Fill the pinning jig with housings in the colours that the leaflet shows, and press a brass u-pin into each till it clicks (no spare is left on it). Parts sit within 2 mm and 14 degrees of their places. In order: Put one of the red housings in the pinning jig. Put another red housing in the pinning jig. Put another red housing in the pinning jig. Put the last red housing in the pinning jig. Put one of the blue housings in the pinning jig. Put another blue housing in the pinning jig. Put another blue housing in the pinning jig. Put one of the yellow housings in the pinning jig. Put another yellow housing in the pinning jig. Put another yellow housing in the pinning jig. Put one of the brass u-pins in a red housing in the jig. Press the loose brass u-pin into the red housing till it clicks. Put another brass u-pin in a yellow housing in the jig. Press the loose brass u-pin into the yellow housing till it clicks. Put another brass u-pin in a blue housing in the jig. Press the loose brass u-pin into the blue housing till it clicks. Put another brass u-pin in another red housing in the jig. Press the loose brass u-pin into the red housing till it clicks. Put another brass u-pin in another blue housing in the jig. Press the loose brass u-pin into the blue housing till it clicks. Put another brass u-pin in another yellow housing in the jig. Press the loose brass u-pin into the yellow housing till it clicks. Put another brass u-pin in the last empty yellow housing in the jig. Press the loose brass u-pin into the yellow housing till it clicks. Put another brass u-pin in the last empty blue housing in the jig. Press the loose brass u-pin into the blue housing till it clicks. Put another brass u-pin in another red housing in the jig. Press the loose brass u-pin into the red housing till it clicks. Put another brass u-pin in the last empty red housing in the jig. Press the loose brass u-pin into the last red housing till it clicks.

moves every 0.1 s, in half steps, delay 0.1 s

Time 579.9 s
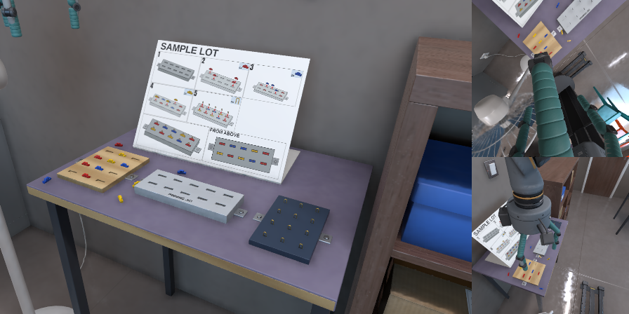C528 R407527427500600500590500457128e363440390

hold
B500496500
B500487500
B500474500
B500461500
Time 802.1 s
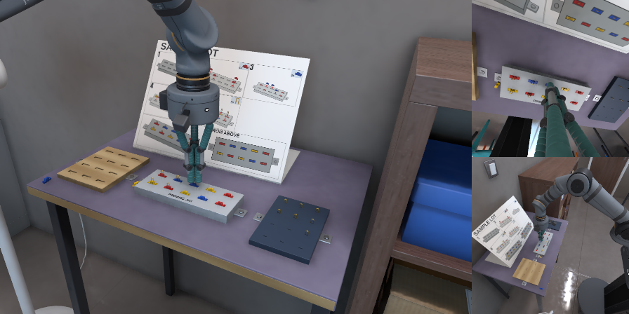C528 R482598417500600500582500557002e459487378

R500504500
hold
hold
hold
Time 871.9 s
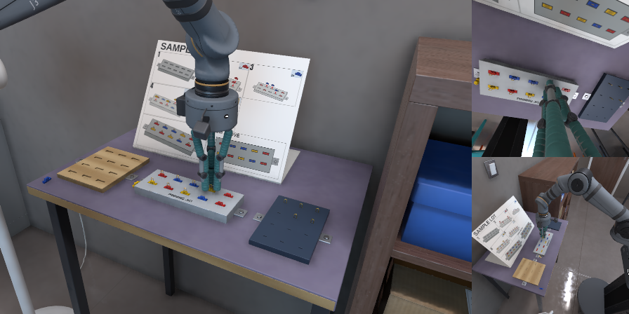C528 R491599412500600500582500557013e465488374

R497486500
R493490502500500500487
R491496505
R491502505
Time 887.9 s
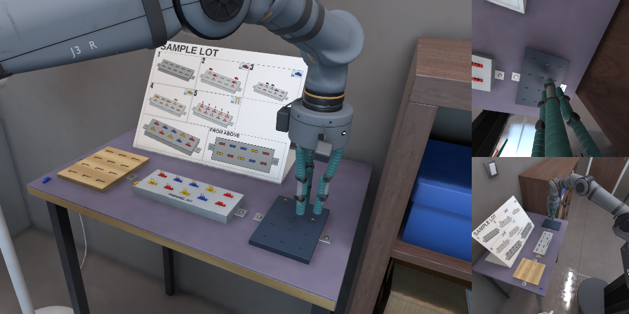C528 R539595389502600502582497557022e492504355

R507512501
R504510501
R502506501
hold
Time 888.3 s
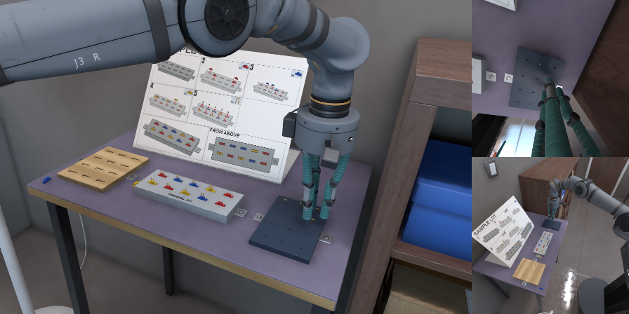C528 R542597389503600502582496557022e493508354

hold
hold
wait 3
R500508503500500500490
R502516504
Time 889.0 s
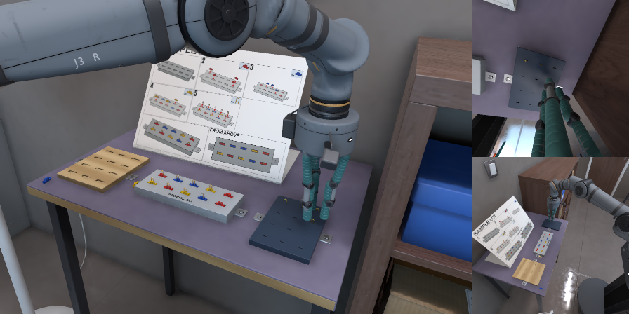C528 R542598389504600502582496557022e493508355

R502518504
R500514503
R499510502
R500506500
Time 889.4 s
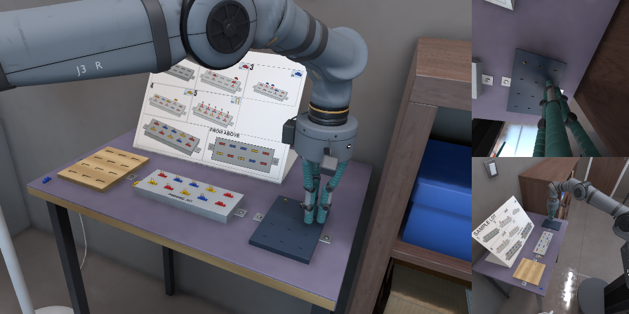C528 R542601390503600502582496557012e493511355

R500506500500502500500
R502506501
hold
R500504500
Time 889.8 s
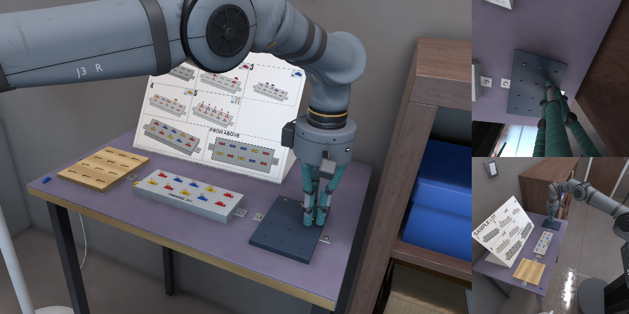C528 R542602390503600502582496557012e493513355

hold
hold
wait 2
R500498500
R500500500
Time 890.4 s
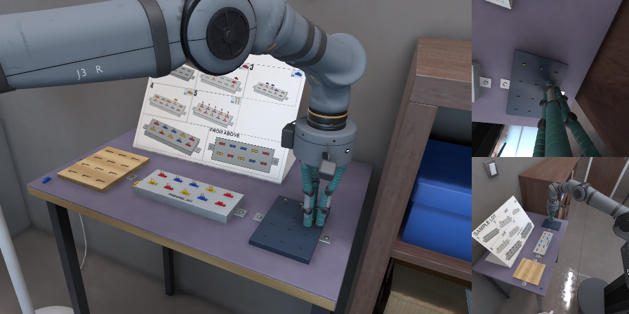C528 R542603390503600502582496557012e493513355

hold
R500502500
hold
hold
R500502500500500500488
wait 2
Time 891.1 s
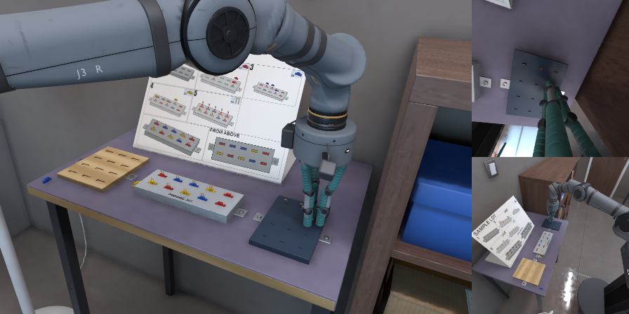C528 R542603390503600502582496557012e493513355

hold
R500500500
hold
hold
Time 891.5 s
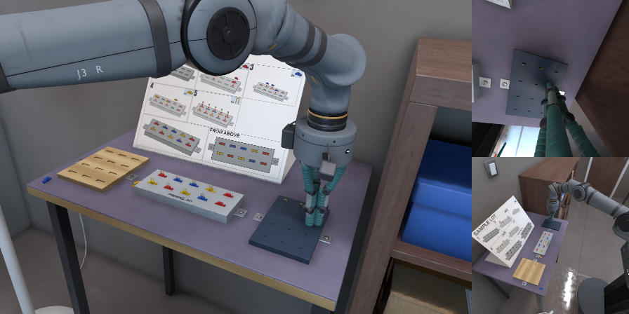C528 R542603390503600502582496557002e493513355

hold
hold
hold
hold
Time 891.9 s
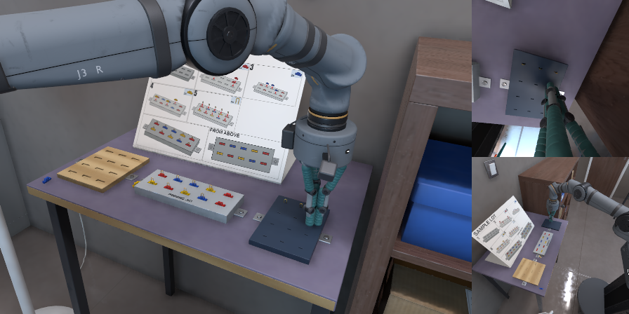C528 R542603390504600502582496557002e493513355

hold
R498498499
hold
hold
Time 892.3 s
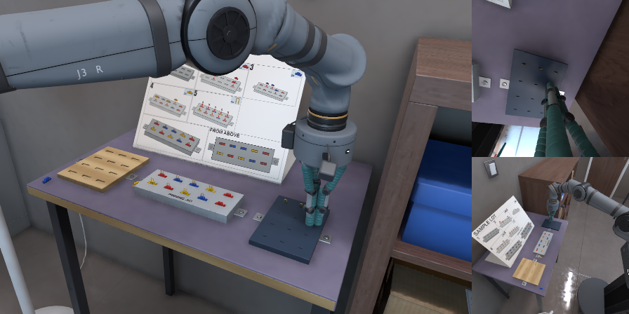C528 R542603390504600502582496557002e493512355

hold
R497496500
R497494500
R497490500
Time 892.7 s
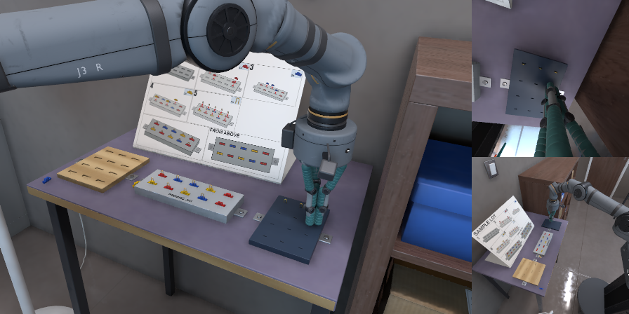C528 R542602390504600502582496557002e493512355

R499488502
R500490500
hold
hold
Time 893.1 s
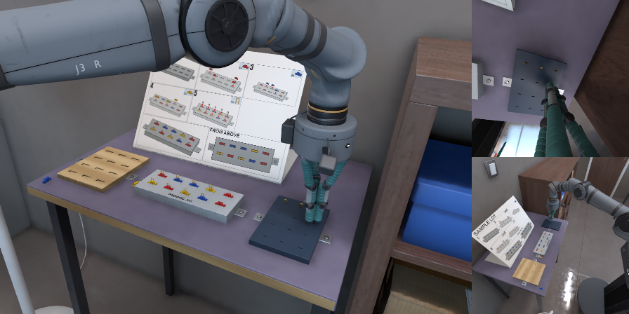C528 R542600390503600502582496557002e493511355

hold
R500490500
R500480500
R496470502
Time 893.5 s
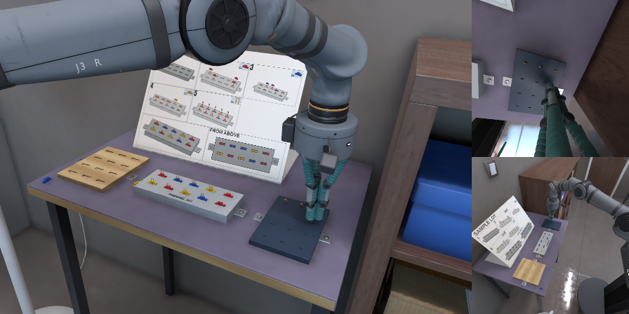C528 R542598390504600502582496557002e493509355

R488468505
R462476518
R433488533499500502500
R408494545497498503500
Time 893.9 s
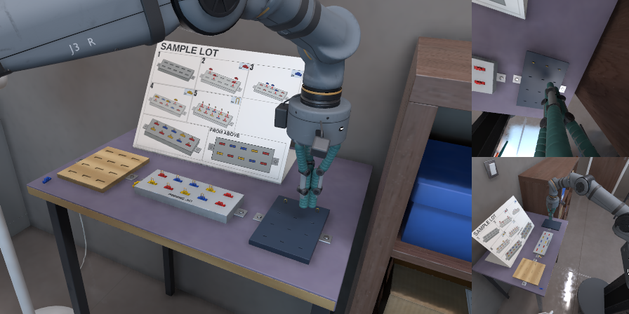C528 R536594392503600502582496557002e490502356

R391498552
R390500551497500503500
R398500548
R417500540499500504500
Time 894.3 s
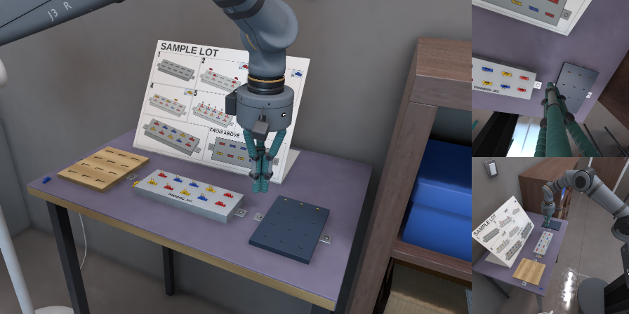C528 R513593403502600501582498557002e478491364

R440500528499500504500
R466500516
R484500507499500502500
R493500502
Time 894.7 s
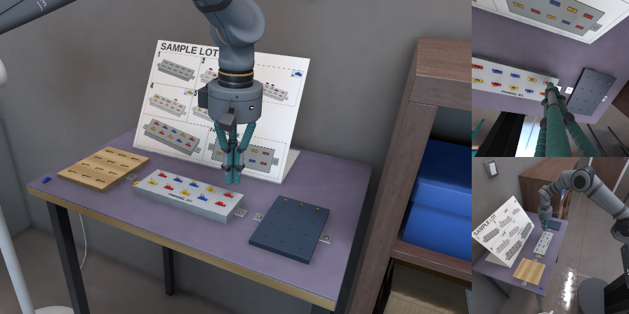C528 R502593409500600500582499557002e470488369

hold
hold
hold
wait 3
R498508496
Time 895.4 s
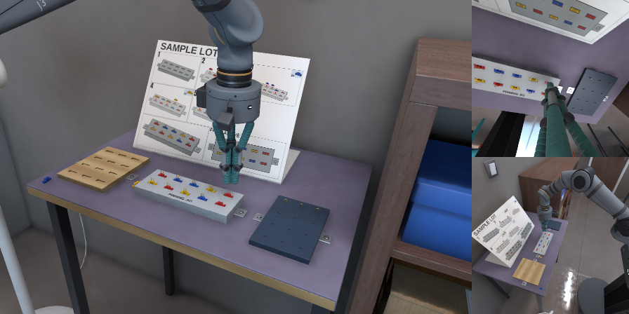C528 R502593409500600500582500557002e470488370

R497514495
R497516495
R498514496
R498510499
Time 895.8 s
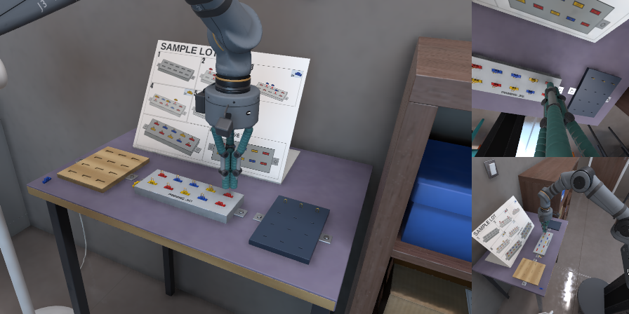C528 R501596408500600500582500557002e470488370

R500508500
R500506500
R500506500
R500506500
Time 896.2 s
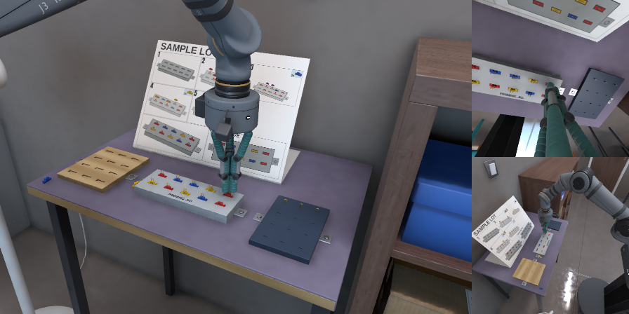C528 R501598408500600500582500557002e471489370

R500504500
R500504500
R500504500
hold
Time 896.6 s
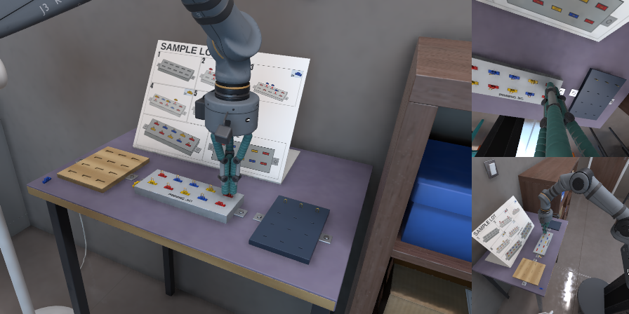C528 R501599408500600500582500557002e471490370

hold
hold
R500500500500500500510
R500500500500500500507
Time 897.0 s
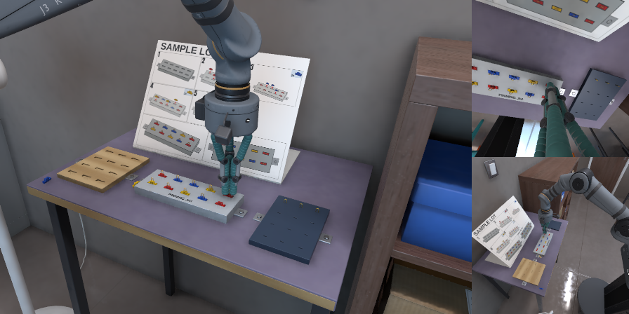C528 R501599408500600500582500557002e471490370

hold
hold
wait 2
R500494500
R499486502
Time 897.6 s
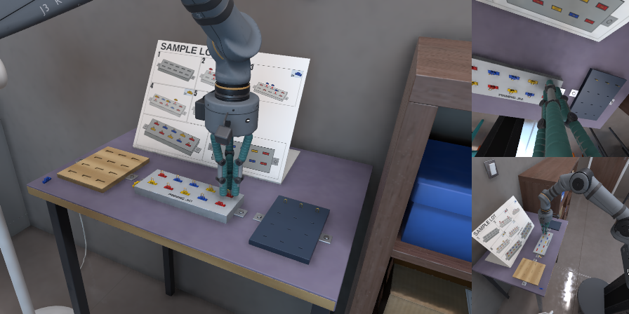C528 R501599408500600500582500557013e471490370

R496486502
R493490502500500500487
R492496504
R492502504
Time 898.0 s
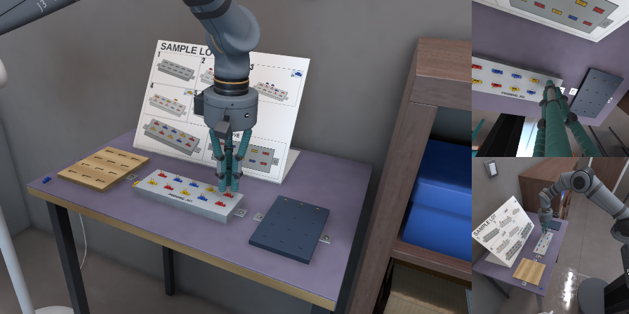C528 R500596408500600500582500557013e470488370

R493506502
R497508500
R500508500
R500510500
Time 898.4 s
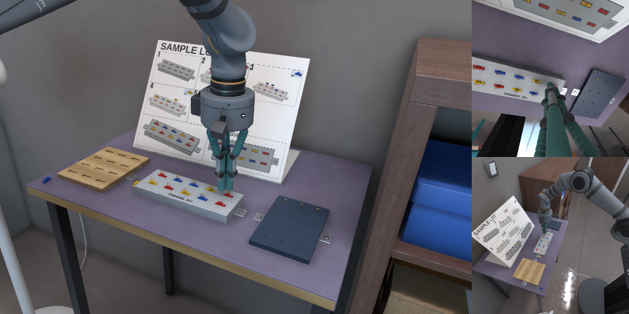C528 R499597409500600500582500557002e469489371

R498512499
R497514497
R497518497
R498520499
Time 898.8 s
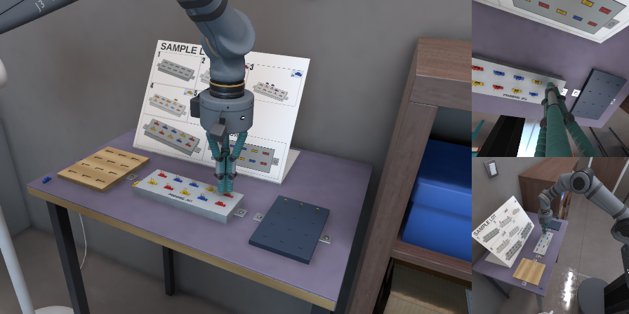C528 R499598408501600500582499557002e469489371

hold
hold
hold
R498508499
